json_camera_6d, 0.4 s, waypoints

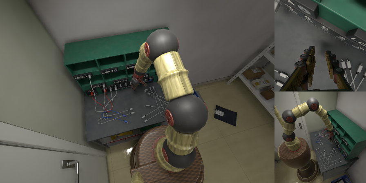R -20 -41 1069, -15 38 91, 68 -63 37, 25. Base. Camera 1825, 0 -50 -87
{"arm": {"position": [-0.020, -0.041, 1.069], "rotation": [-0.716, -0.677, 0.168, 0.682, -0.628, 0.374], "gripper": 0.025}, "base": [0.000, 0.000, 0.000]}

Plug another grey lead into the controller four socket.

{"arm": {"position": [0.069, -0.051, 1.089], "rotation": [-0.855, -0.512, 0.078, 0.491, -0.753, 0.438], "gripper": 0.025}, "base": [0.000, 0.000, 0.000]}
